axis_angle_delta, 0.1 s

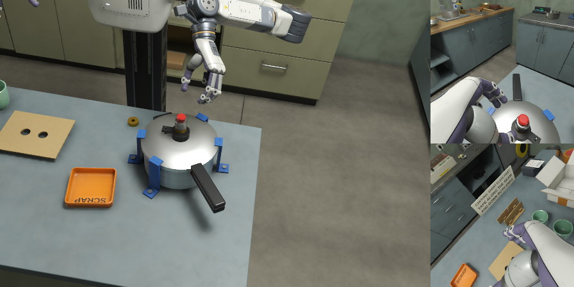R 482 -177 1155, 57 59 -58, 50 -80 -33, 96, tips 15 -12 123, 21 106 124, 4 106 125, -13 107 122, -28 104 102. L 538 301 1041, 47 -31 -83, -56 -83 0, 48, tips 15 -15 124, 23 -78 125, 6 -78 125, -10 -40 66, -21 -39 60. Camera 1412 413 1777, -69 -3 -72, -14 99 9

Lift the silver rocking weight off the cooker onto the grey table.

right position: 0.0 0.0 0.0
left position: 1.9 -1.0 -3.6; thumb: 0.0 0.0 0.0; index: 0.0 0.1 0.0; middle: 0.0 0.0 0.0; ring: 0.0 0.0 0.0; little: 0.0 0.0 0.0
